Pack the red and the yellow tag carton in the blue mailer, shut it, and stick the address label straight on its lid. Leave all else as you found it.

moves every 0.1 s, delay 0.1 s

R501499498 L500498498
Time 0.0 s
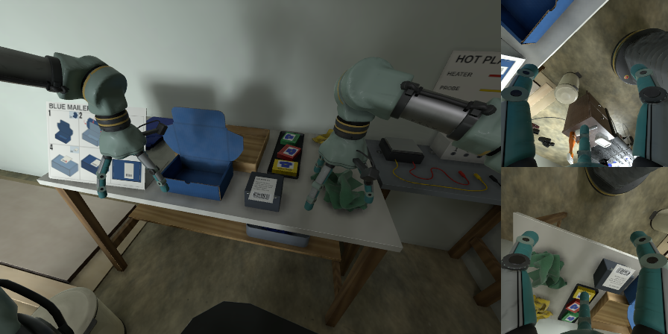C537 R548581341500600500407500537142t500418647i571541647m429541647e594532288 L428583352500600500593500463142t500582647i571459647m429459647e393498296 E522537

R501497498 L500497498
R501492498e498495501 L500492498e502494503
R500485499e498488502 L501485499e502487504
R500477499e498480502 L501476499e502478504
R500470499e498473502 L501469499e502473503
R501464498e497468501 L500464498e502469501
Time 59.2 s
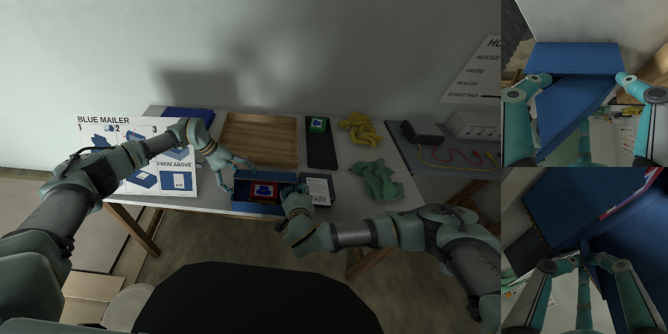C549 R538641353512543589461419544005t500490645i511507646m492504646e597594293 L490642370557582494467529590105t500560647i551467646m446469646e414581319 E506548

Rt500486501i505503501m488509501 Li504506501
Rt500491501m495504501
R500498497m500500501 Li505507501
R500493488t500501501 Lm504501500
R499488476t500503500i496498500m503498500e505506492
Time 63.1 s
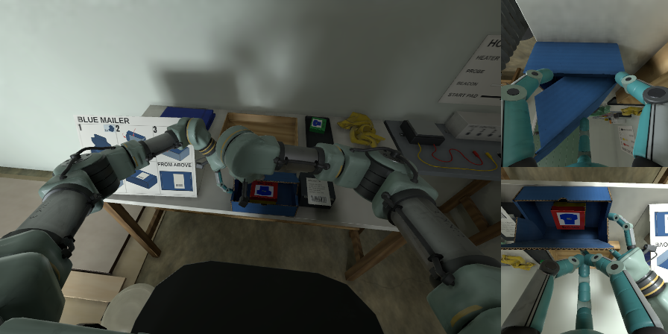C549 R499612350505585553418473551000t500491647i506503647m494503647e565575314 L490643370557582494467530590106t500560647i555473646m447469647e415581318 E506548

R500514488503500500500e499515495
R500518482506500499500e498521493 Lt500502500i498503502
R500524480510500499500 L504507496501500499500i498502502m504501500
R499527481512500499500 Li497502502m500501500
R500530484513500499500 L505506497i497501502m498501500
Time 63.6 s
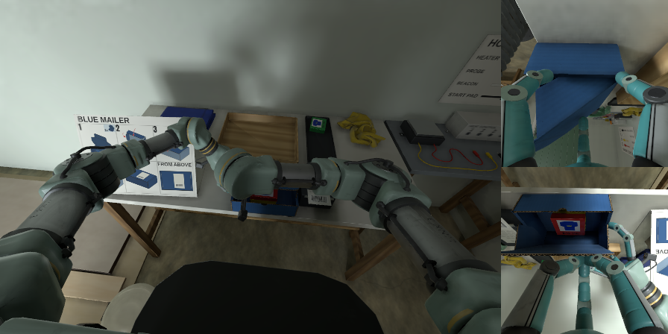C549 R499619345506581558418471549000t500492647i506503647m493503647e565580312 L490643370556582494467529590104t500560647i554472647m450469647e415581319 E506548

R500530488515500498500 L505506497i497500502
R501528493515500498500 Li498500501m498500500
R501525498516500498500i496496497m505496497 Li500501501
R501521504515500499500 Lt500499500i501501500
R501518508514500499500
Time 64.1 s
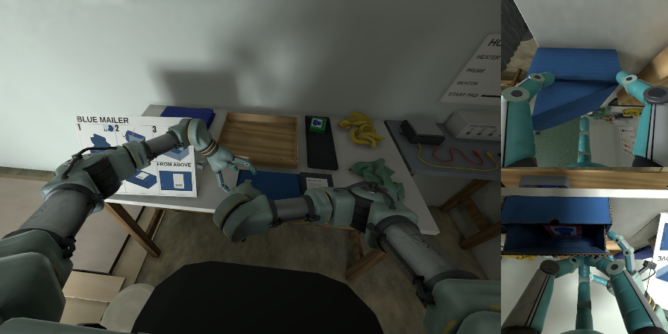C549 R498630342508568573417463543000t500492647i506503647m493503647e563592306 L491644370557582493467530590104t500561647i550470647m448470647e415582318 E506548

R502514512513500499500 Li502501500
R503512514511500499500 Li503501500
R503509515510499499500m504497497 Li504501500
R503506514508499499500
Li504501500
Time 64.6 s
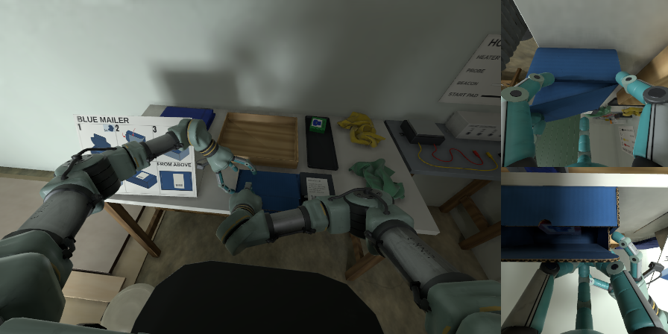C549 R499635347509555583417458536000t500492647i506503647m493503647e563595305 L491644370557582494467530590103t500560647i550470647m448470647e415582318 E506548

R502500504503500500500 Li505501500
hold
Ri496497497
R501499499 Li505501500
Li506501500
Ri494496496m506496496 L501499498
Rt500513493i483490488m517490488 L501495498
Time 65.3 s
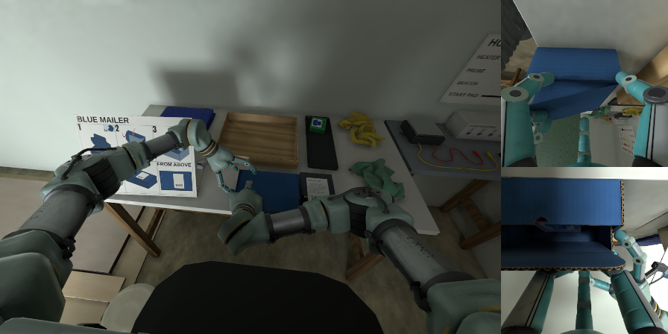C549 R499636349509551585417457534000t500492647i506503647m493503647e563594305 L491644370557582494467530590103t500560647i551470647m448470647e415582318 E506548

Rt500515491i481489486m519489486 L503491498i501499500
Rt500515492i481489487m519489487 L506489499501501500500i497499500
Rm519489487 L509492498
L510495498500502500500
Ri481489487 L508499498
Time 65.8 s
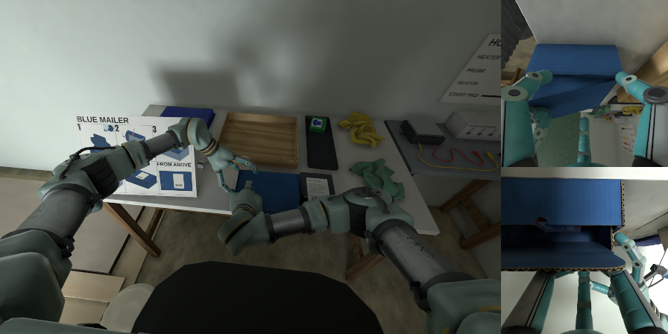C549 R499636349509552585417457535000t500493646i505503646m494503646e563594305 L492642369557582494468529590105t500560647i554470647m448470647e415581318 E506548

Rm520489487 L505501498
R501494500496500500500i480489487 L503503499
R503487501490500501500e505483509 L504506498i499500500
R505479503483501502500e508474513 L504506498i499500500
R506474504479501502500e510468515
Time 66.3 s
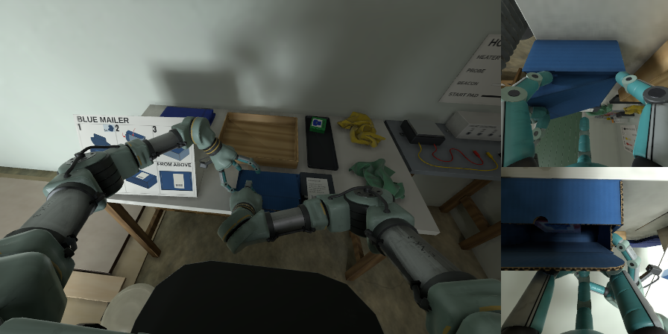C549 R499635349509554583417458536000t500493646i505503647m494502647e563593305 L494642369557582493469529590105t500560647i553469646m448470647e417581319 E506548

R506472504476500503500e510465515
R505470504475500503500t500516491i479488484m522488484 Lt500501500
R505469503474500503500t500513492i482490487m518490487 Li499502501
R504469502474500503500t500505497i492496494m508496494
R503469500474500503500t500497500i503502499m498502499 Lt500502500i499503501
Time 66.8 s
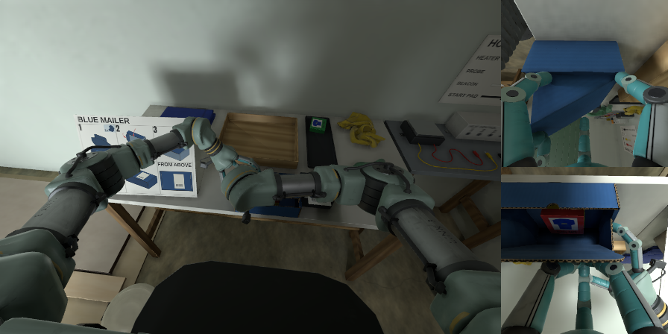C549 R501625351507578563418469548000t500493646i505502647m494502647e567580311 L494642370557582494468529590105t500559647i553468646m448470647e417581319 E506548

R503471499474500503500t500496500i505504499m495504499
R502473496474500503500i504503500m496503500
R502477492474500503500 Lt500502500
R501481490476500503500t500499500 Li498504502
R501484490478500502500 Lt500503500
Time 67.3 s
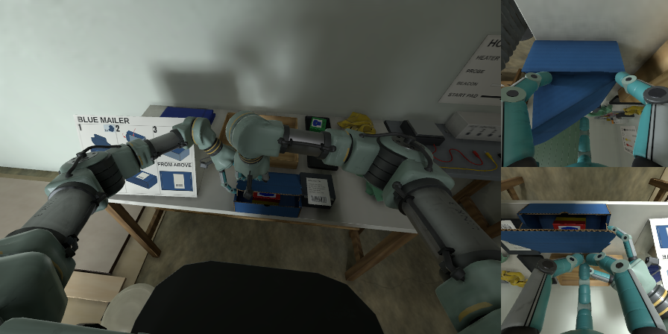C549 R502615350504595531419484556007t500489646i510506646m490506646e568566315 L494642370556582493468529590105t500560647i553469646m448470647e417581319 E506548

R501488492483500502500
hold
hold
Lt500501500
Li498504501
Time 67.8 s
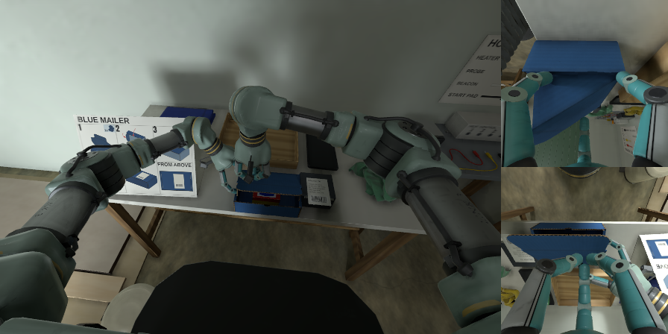C549 R502611346501599510419495559007t500488646i510506647m490506647e567561317 L494642370556582493469530590105t500561647i553469647m448470647e418581319 E506548

hold
R501501497501500500500
R500508491505501500500
R499515484508501499500e503516497 Lt500500499
R499520480510501499500e503520496 Li498505501
R498520480509501499500
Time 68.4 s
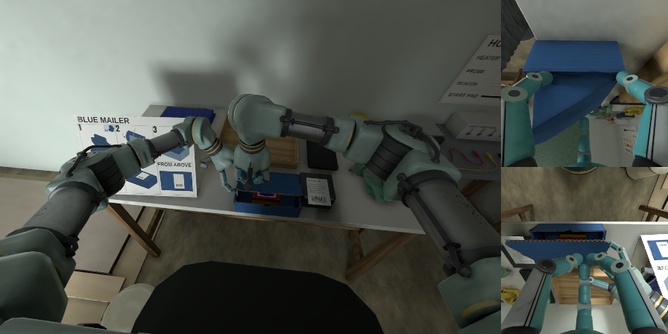C549 R502614344502599515419492559007t500488646i510506647m490506647e568562316 L494642370556582493469530590105t500561646i552469647m448470647e418581319 E506548

R499519483
R499518486505500500500 Lt500499501
R500519486507500499500
R500522486511500499500
R500522487514500498500i501500500
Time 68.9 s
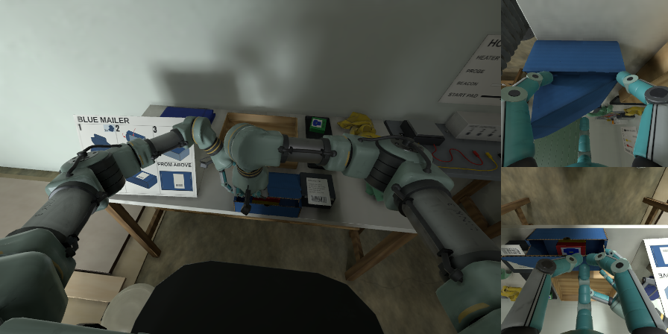C549 R501622338503597525420487558007t500488646i510506646m490506647e569569315 L494642370556582493469530590105t500561646i552470647m448470647e418581320 E506548

R500522489516500498500
R500519492517500498500e495522494 Lt500498501
R500518495518500498500e494523493
R501516498519500498500i500501501
R501515500520500498500 Lt500498500
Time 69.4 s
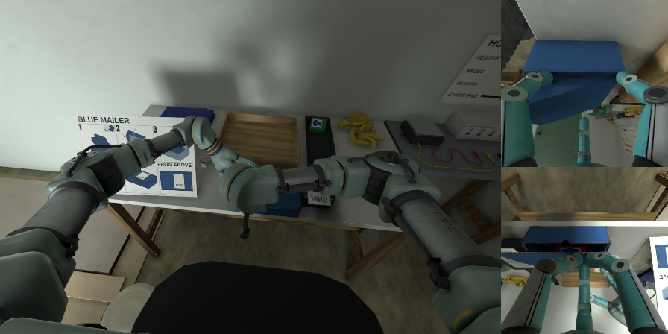C549 R500630335506589546419477554007t500489646i510505646m490506647e567576313 L494642370556582493468529590105t500561647i552469647m448470647e418581320 E506548

R501515501520500498500t500499501
R501514503520500498500
R502513506521500498500 Li498506501
R502511507520500498500
Rt500498501
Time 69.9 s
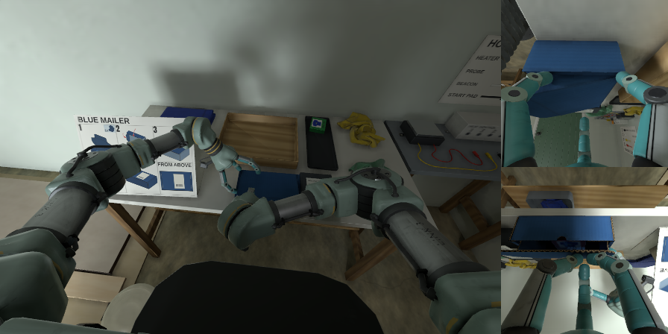C549 R501636337509572568418466547007t500489647i510506647m490506647e564585310 L494642370556582493468530590105t500561647i552469647m448470647e418581320 E506548

hold
R501501500503500500500i500500499
Lt500498500
hold
hold
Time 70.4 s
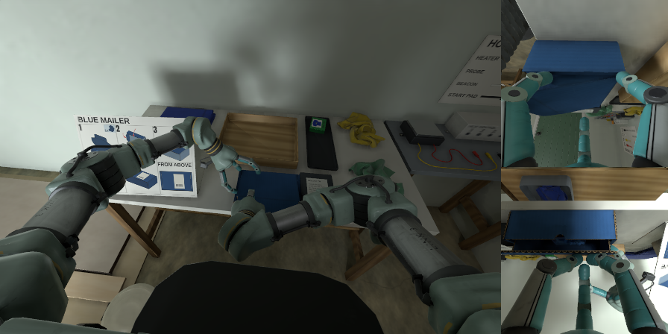C549 R501637338509565575418462543007t500488647i510506646m490506647e563589308 L494642370556582493468530590105t500561647i552469647m448470647e418581320 E506548

R501498495494499501500t500497500i502501500m499501500 Li498506501
R501498491488499501500t500493500i504502501m496502500
R501497488483498502500t500493500
R501498486482498502500t500493500 Lt500497500i498507501
R501500486482499502500t500495501m499501500
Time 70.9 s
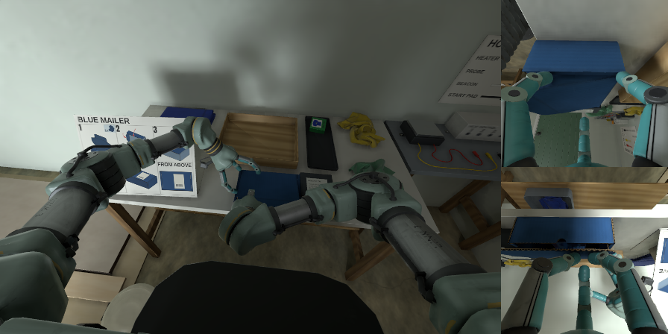C549 R501637336508574567418467546015t500484646i513508647m487507646e564587309 L494642370556582493468530590105t500561647i552469647m448470647e418581319 E506548

R500502486483499502500t500497501
R500504490486500502500
R501505494490500501500t500499501
Rt500502500
R501502499497500500500t500503499i496497498m504498498
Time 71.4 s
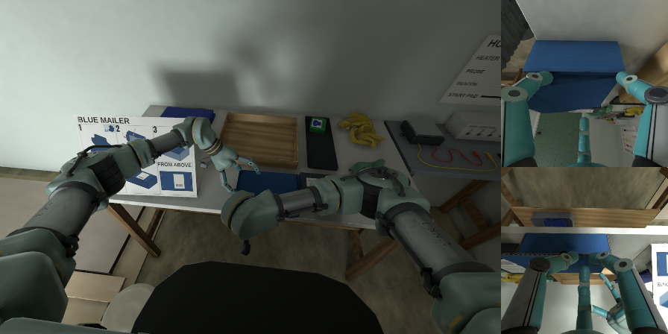C549 R500639331505586551418474551018t500481647i513508647m486508647e567584310 L494642370556582493468530590105t500561646i553469647m448470647e418581319 E506548

R501500499t500507497i491495495m509495495
Rt500509496i489493494m512493494
Rt500500501i504502502m497502502
hold
Ri507505503
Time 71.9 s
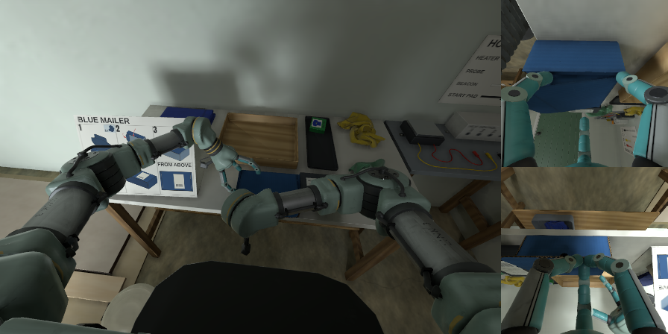C549 R500639331505587550418475552005t500488645i509504645m492505644e567584310 L494642370556582493468530590105t500561646i553469647m448470647e418581319 E506548

R501499497503500500500t500487502i511507501m489506501
R501501494508500500500t500487501i511507500 Lt500496501i498508501
R500502489513500499500t500487501i508505500m493504500
R500504486518500498500t500497499i503502500
R499504486521500498500t500502499
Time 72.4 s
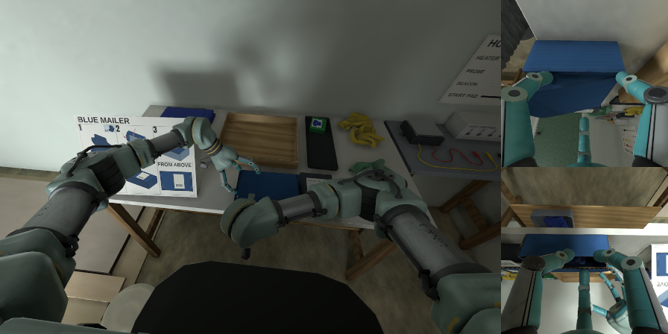C549 R500640330506582557418471550035t500472647i522513646m479512647e566585309 L494642370556582493468530590105t500561647i553469647m448470647e418581319 E506548

R499505490522500498500
R500507493523500498500t500503500i499499500e485524489
R500508496523501498500e486525487
R500509497523501498500
R500508497523500498500m503499499
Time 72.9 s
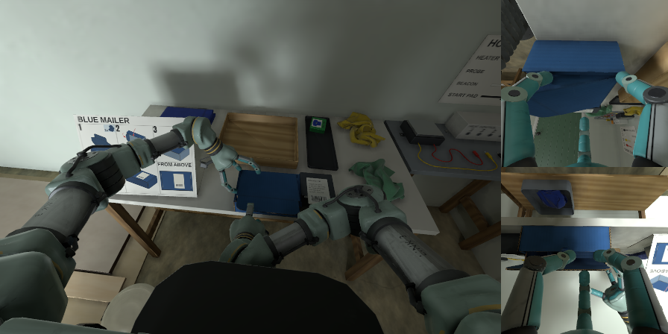C549 R500642327509561579417461540033t500476646i521512646m477513647e560594306 L494642370556582493468530590105t500561647i553469647m448470647e418581320 E506548

R500508497522500498500m503498499
R501508497521500498500e494528480
R501506498517500498500m504498499e496522483 Lt500496500
Re498514489
R501501499
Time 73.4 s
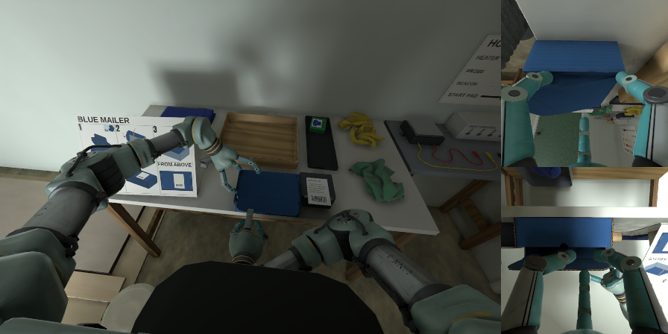C549 R500644327511536593416454528032t500476646i521512646m479512647e557606298 L494642370556582493468529590105t500561647i553469647m448470647e418581320 E506548

hold
Lt500497500i497508501
hold
R501499498
R501496494
R500492490e505513488
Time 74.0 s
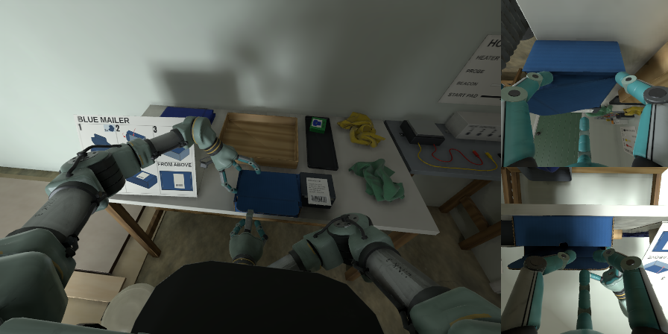C549 R500644327510534593416453527032t500476646i521512646m479512647e557608296 L494642370556582493468530590104t500560647i552470647m448470647e418581320 E506548

R500482493501500500500e508515485 Lt500498500
R501471500502500500500m499500500e510512487
R502461508e510506493 Li497509500
R503456513502500500500e509502497
R502455516m499501500e507500499
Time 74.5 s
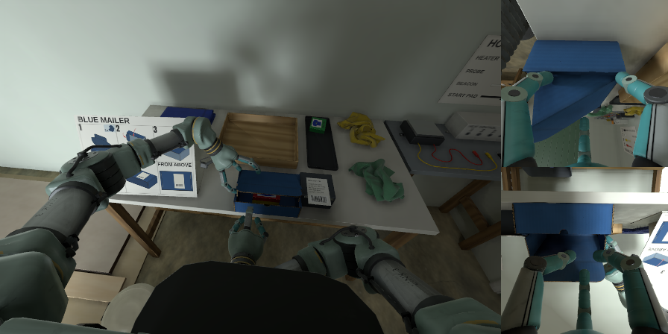C549 R500636327511534594416453526031t500476646i521512646m480511646e560613291 L494642370556582493468530590104t500560646i552470646m448470647e418581320 E506548

R503458517e505499501
R503466515e503498502
R503475512e502497503
R502484507e501497503 Lt500499501i498507502
Re501497503
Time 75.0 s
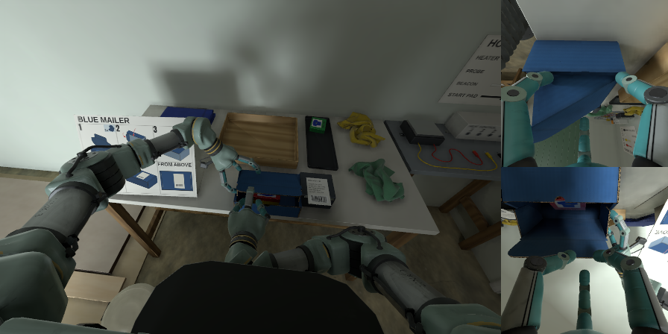C549 R501622333511533594416453526032t500476646i521512646m479512646e562613291 L494642370556582493468529590104t500560646i552470646m448470647e418581320 E506548

hold
Lt500499500
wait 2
R501505505502500500500e502496504 Li498506501
R501511511504500500500e504493507
R502514517505500500500e505489510
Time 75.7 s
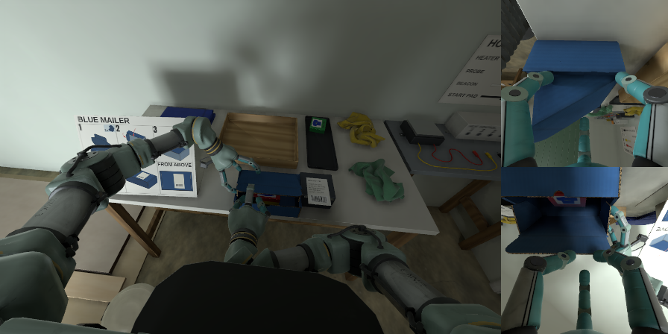C549 R501621334511532594416453526032t500476646i521512646m479512646e562612291 L494642370556582493468530590104t500560647i552471647m448470647e418581320 E506548

R502513518 Lt500499500
R502507514 Lt500499500
R502503507501500500500 Lt500501500
R502500502 Lt500501500
Rt500504500i497499500m503498500 Li498505501
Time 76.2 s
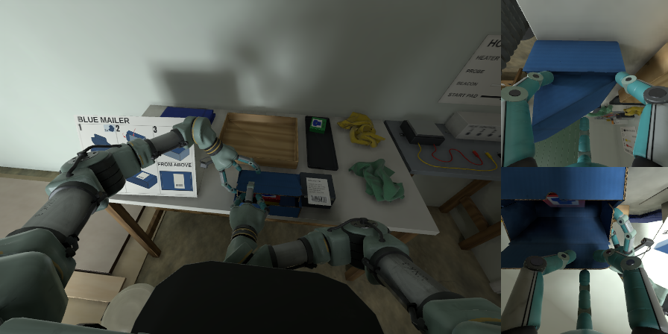C549 R501625340511528596416452523032t500476646i521512646m479512646e564609294 L494642370556582493468530590104t500560647i552470647m448470647e418581320 E506548

Rt500505500i497498500
Ri496498500m503498500
Rt500505500i496498500m504498500
Rt500505500i496498500
Ri496498500m504498500 Li499504501
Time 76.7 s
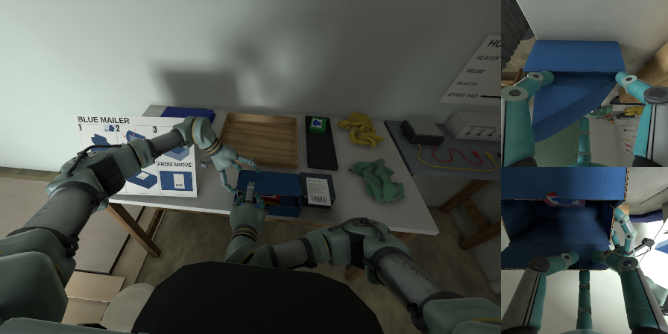C549 R501625340511527596415452523023t500482646i517510646m483510646e564609294 L494642370556582493468530590104t500560647i552471647m448470647e418581320 E506548

Rt500505500i496498500m504498500
Rt500505500i496498500m504498500
Rt500505500i496498500m504498500
Rt500505500i496498500m504497500
Rt500505500i496497500m504497500
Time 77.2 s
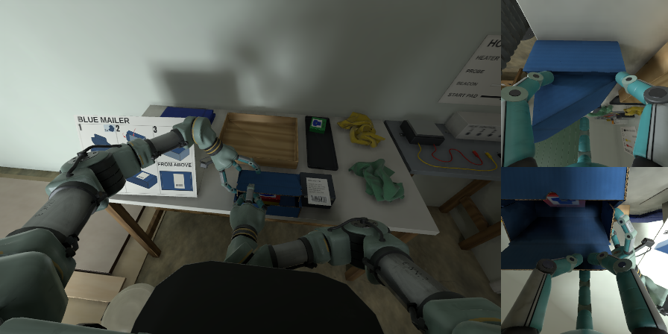C549 R501625340511527596415452523010t500489647i512507646m488507646e564609294 L494642370556582493468530590104t500560647i552471647m448470647e418581320 E506548

Rt500505500i496497500m500499500 Li499503501
Rt500505500i496497500
Rt500504499i495497500m500500499
Rt500504498i497498498m505497498
Rt500508495i491495494m511493494
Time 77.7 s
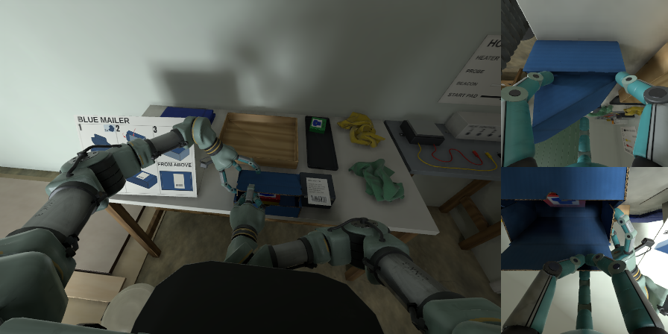C549 R501625340511527596416452523003t500493648i507504648m488507647e564609294 L494642370556582493468530590104t500560647i552470647m448470647e418581320 E506548

Rt500513492i486492489m517490490
Rt500512493i487492491
R501499500501500500500t500509495i489494493m513493493 Lt500502501
R501497501506500499500 Li500502501
R501496502511500499500 Lt500502500i500502500
R501500501514500499500
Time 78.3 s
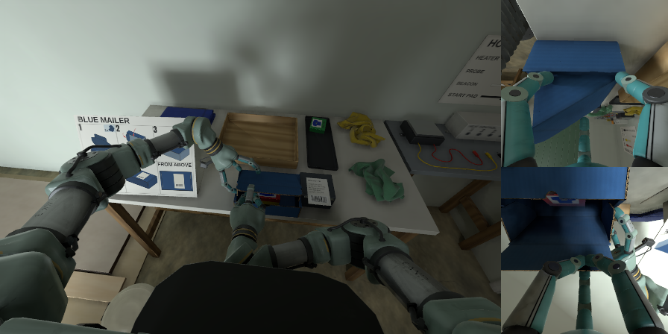C549 R501625340511525596415452522001t500494647i507504646m490506647e564609294 L494642370556582493468529590104t500560647i552470647m448470647e418581320 E506548

R501505498514500499500
R501511495511500499500m513492492
R501515495508499499500
R501517496 Li500502501
R501519499t500511494i488493492m515491491e496501500 Lt500503500
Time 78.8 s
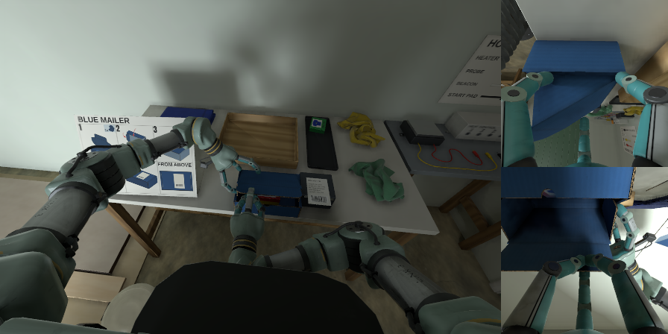C549 R501628339511509599414450514001t500494646i506504646m489506647e563611293 L494642370556582493468529590104t500560647i552470646m448470647e418581320 E506548

R501520501499500500500t500512493i486492491m516491490e496500501
R502519504498501500500t500513493i485491490m518490489e496499502
R502514504
Lt500499500
Li502499502
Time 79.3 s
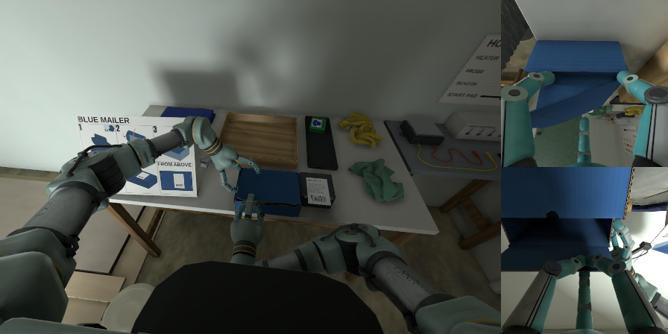C549 R501634339511509599414450514000t500495646i506504646m490506646e561612292 L494642370556582493469529590104t500562647i551472646m448470647e418581320 E506548

R502501503499500500500
Lt500498500i503498502
Li503498501
R502500503498500500500t500510494i488492491m515492491 Li503497501
R501499500495500501500t500499498i498498497m505497496 Li504497500
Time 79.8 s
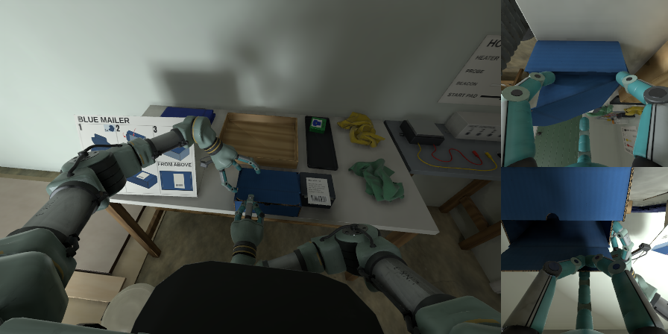C549 R501634339511510599414450514000t500495646i506504646m490506646e561612292 L494642370556582492469530590103t500561647i551472647m448470647e418581320 E506548

R501501497491500501500t500487500i510505500m494504500
R501507493486501502500t500483501i514508502m490506501 Li504497500
R501516489483501502500t500484501i513508502m489507501 Li505497500
R500523485480500502500t500492500m492505501e502503496
R500529485479500502500i503502500e502501498 Lt500501500
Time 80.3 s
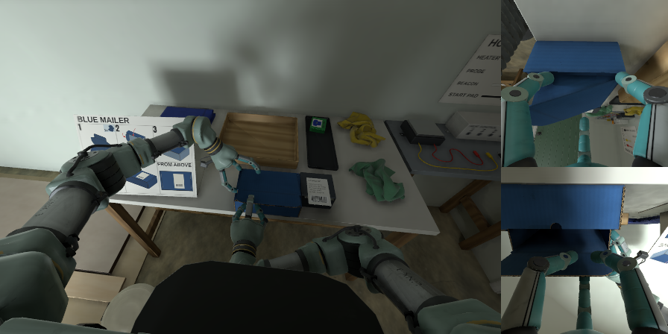C549 R501638336511525596415452522028t500478647i518511647m480512647e562612291 L494642370556582493469530590103t500560647i551470647m448470647e418581319 E506548

R500532486478500503500e502499500 Li505497500
R500533488480500503500e501499501
R500531491483500502500m502498499e501498502
R500526494489500501500e500497503
R501521498m504497499
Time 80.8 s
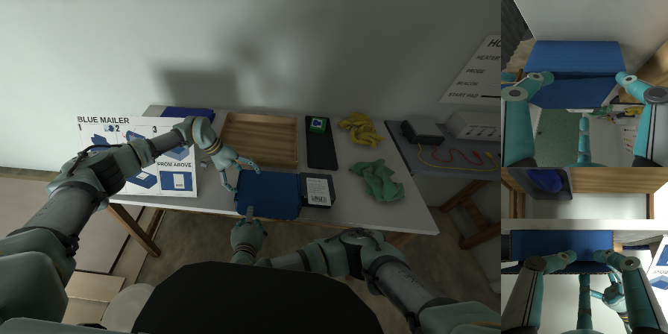C549 R500651331510550586417457534033t500477646i520512647m476514647e563613290 L494642370556582493469529590104t500560647i552471647m448470647e418581320 E506548

R501517500 Li506496500
R502515502500500500500m505496499
R502515504502500500500m507496498
R502515507503500500500m509495498 L503505497501499499500
R503514509504500500500m510494497 Li506495500
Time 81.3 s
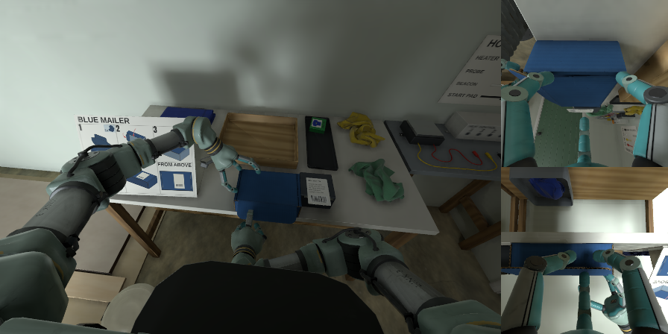C549 R500658332510550586417457535034t500477646i520512647m474515648e562613290 L494642370556582493469529590104t500561647i552471647m448470647e418581320 E506548

R503512509503500500500m511493497
R503510509503500499500m512493497
R503509508502500499500m513493497 Li507495500
R503508508m514493496
Rm515493496
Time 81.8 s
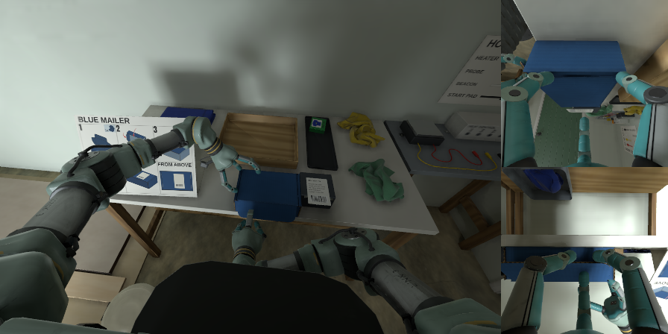C549 R500661335510544589416455532033t500477646i520512647m475513647e561613291 L494642371556582493469529591104t500561647i552471647m448470647e418581320 E506548

R503506505 Li507494500
Rm516493496 L503506497
Rm517492495
Rm518492495 Li508493500
Rt500503500i496498500m513495497
R503504503t500504500m508497499 L504507497i508493499
R503503502i496497500m507498499
